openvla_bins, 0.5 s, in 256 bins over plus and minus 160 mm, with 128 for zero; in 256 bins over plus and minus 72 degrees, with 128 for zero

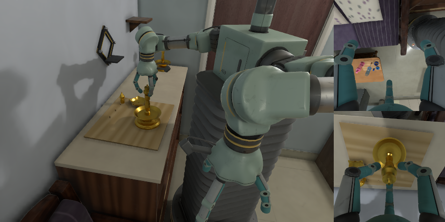R -91 -94 962, -4 84 53, -59 41 -69, 45, tips 0 -31 146, 27 15 146, -26 15 146. L 117 178 426, -4 84 54, -27 -53 81, 142, tips 0 82 147, 71 -41 147, -71 -41 147. Base. Camera 624, 5 -84 -53

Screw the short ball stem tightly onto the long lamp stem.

128 128 128 130 84 100 93 128 128 128 128 129 128 128 128 128 128 128 128 128 128 128 255 128 128 128 128 128 128 128 128 128 128 128 128
